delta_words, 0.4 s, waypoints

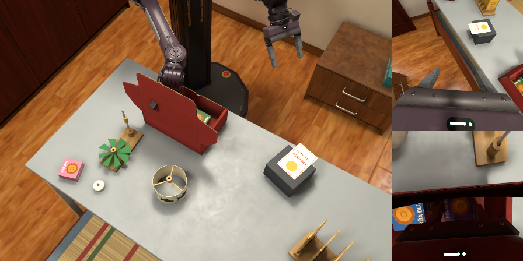R -124 1181 722, -13 97 -20, -84 0 55, 63. L 285 1001 855, 26 77 -59, -91 0 -40, 88. Base. Camera 1205, -2 87 50, 100 2 0

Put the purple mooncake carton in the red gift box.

R down 3 tipaway 0 open 14 L left 1 B500500501
